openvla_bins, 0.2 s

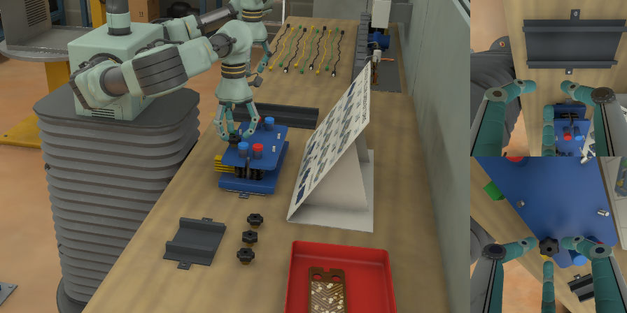R -3 -61 1378, 1 91 41, 27 39 -88, 43, tips 0 -30 147, 26 15 146, -26 14 147. L 47 -267 1652, -1 89 45, 96 -12 27, 43, tips 0 29 147, 26 -15 146, -25 -15 146. Base. Camera 692, 1 -89 -46

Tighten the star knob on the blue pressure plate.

128 129 128 128 51 93 78 128 128 128 128 128 128 128 128 128 128 128 128 128 128 128 78 128 128 128 128 128 128 128 128 128 128 128 128
